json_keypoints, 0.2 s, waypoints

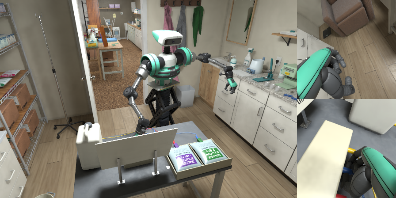R 418 -623 835, 35 2 -94, -45 -87 -18, 4, tips 16 33 106, 18 60 109, 6 45 62, -10 43 56, -22 42 51. L 446 402 1007, -17 3 -98, -97 17 18, 14, tips 18 -26 106, 17 -68 108, 6 -43 75, -10 -40 66, -22 -39 59. Base. Camera 1246 -1104 1754, -72 52 -46, 59 81 -2
{"right": {"points": [376.0, -625.3, 947.0, 423.0, -612.5, 836.7, 412.3, -633.4, 832.3], "thumb": [16.3, 33.5, 106.3], "index": [18.4, 59.6, 109.1], "middle": [6.4, 45.1, 62.5], "ring": [-10.3, 43.1, 55.8], "little": [-22.0, 42.2, 50.6]}, "left": {"points": [466.7, 398.8, 1125.3, 429.3, 404.9, 1010.2, 462.5, 399.1, 1004.2], "thumb": [17.5, -26.4, 106.4], "index": [17.4, -67.9, 107.6], "middle": [6.1, -43.3, 74.6], "ring": [-9.7, -40.4, 66.1], "little": [-21.5, -39.0, 59.4]}, "base": [0.0, 0.0, 0.000]}

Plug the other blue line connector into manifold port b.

{"right": {"points": [376.2, -625.3, 946.4, 423.9, -611.1, 836.4, 411.6, -635.0, 831.4], "thumb": [16.3, 29.2, 106.7], "index": [17.9, 63.3, 108.0], "middle": [6.5, 44.9, 63.0], "ring": [-10.4, 43.2, 55.6], "little": [-21.6, 42.2, 50.6]}, "left": {"points": [466.8, 399.1, 1125.1, 429.4, 405.2, 1010.0, 462.6, 399.3, 1004.0], "thumb": [17.5, -26.5, 106.3], "index": [17.4, -67.8, 107.6], "middle": [6.2, -43.6, 74.3], "ring": [-9.7, -40.4, 66.3], "little": [-21.3, -39.0, 59.5]}, "base": [0.1, 0.0, 0.000]}
